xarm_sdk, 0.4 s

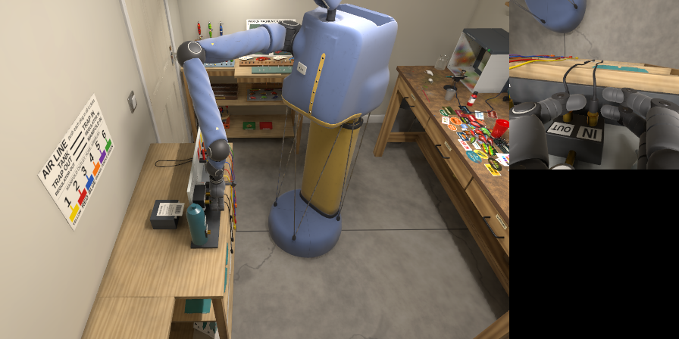R 757 49 919, -7 -12 -99, 62 77 -14, 23, tips 0 -24 158, 15 22 160, -15 22 160. Base. Camera 1272 924 2076, -47 -56 -69, -77 64 0
arm.set_servo_cartesian([756.7, 48.5, 919.4, -171.9, 1.1, 141.1])
arm.set_gripper_position(130)
arm.move_thumb(0.0, -23.9, 158.4)
arm.move_index(15.2, 21.8, 159.6)
arm.move_middle(-15.2, 21.9, 160.0)
base.move(0.0, 0.0, 0.0)

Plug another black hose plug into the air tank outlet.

arm.set_servo_cartesian([747.4, 52.5, 940.8, -171.9, 0.9, 142.5])
arm.move_thumb(0.0, -23.5, 158.2)
arm.move_index(15.2, 22.7, 160.2)
arm.move_middle(-15.2, 22.3, 160.3)
base.move(-0.1, 0.1, 0.0)
